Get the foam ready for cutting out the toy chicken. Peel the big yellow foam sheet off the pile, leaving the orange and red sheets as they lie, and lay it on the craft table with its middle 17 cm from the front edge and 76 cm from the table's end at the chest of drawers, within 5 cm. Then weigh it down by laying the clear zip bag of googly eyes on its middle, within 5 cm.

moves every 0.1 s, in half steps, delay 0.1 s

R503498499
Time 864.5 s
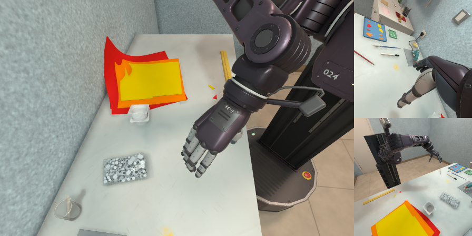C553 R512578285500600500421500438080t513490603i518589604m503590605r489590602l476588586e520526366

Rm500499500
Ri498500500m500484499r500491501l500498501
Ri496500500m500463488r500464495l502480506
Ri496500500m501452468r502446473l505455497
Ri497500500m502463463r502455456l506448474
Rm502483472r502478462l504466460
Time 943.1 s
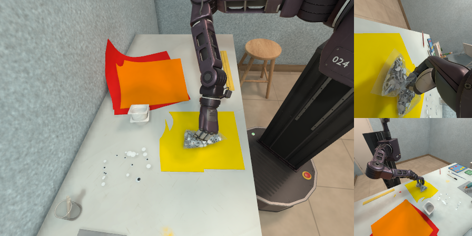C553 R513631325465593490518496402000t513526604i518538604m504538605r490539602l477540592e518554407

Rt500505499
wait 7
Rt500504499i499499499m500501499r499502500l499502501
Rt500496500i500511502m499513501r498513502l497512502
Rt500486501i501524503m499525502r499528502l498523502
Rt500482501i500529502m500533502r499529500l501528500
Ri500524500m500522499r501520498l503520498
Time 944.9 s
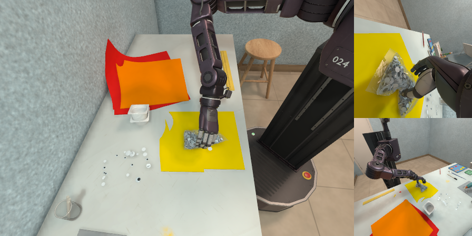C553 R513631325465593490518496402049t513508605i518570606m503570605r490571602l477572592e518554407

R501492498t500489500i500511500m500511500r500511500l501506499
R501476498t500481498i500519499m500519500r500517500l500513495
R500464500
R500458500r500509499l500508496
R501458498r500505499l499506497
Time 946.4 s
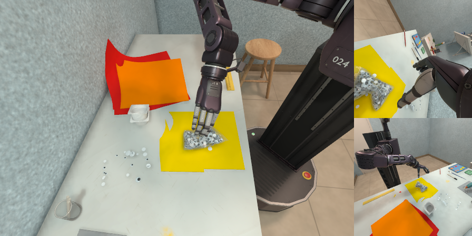C553 R511599322469595497499496400080t513489603i518588605m503589605r490590602l476588586e519538410

hold
R500500500
hold
hold
hold
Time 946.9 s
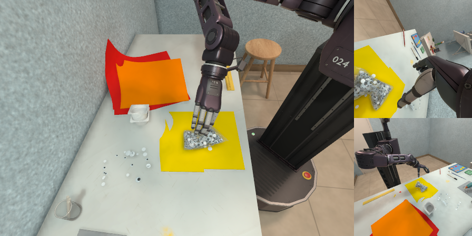C553 R510598322469595497498496400080t513489603i518588605m503589605r490590602l476588586e519537410

hold
hold
hold
hold
hold
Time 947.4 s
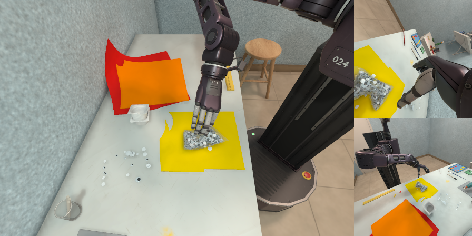C553 R510598322469595497498496400080t513489603i518588605m503589605r490590602l476588586e520537410

done
